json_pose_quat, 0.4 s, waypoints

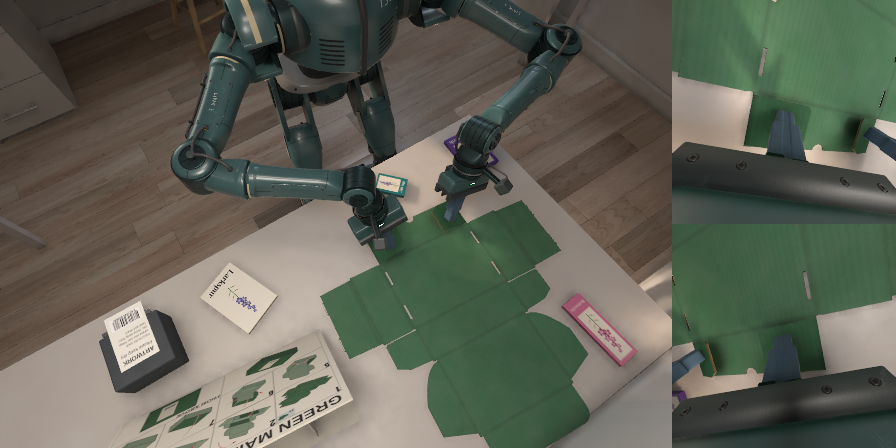R 517 -91 32, 30 27 -92, 5 -96 -27, 0. L 510 70 32, 32 -24 -92, 5 -96 27, 0. Base. Camera 774 -314 836, -39 15 -91, 39 92 -2
{"right": {"position": [0.517, -0.091, 0.032], "rotation": [0.137, -0.979, -0.002, -0.153], "gripper": 0.000}, "left": {"position": [0.510, 0.070, 0.032], "rotation": [0.128, 0.978, 0.046, 0.158], "gripper": 0.000}, "base": [0.000, 0.000, 0.000]}

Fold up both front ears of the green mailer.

{"right": {"position": [0.518, -0.086, 0.022]}, "left": {"position": [0.511, 0.065, 0.022], "rotation": [0.130, 0.978, 0.046, 0.157]}}
